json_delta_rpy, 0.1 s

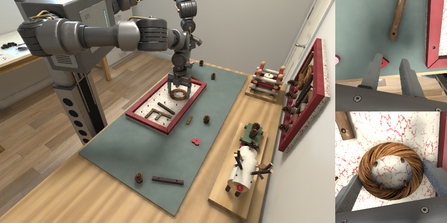R 514 4 39, 0 0 -100, 97 -26 0, 99. L 511 266 102, 0 0 -100, -63 -78 0, 29. Base. Camera 619 -780 630, -15 72 -68, 98 21 0

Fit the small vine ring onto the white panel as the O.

{"right": {"grip": 1.00}, "left": {"position": {"x": 3.7, "y": -3.2, "z": 0.0}}}
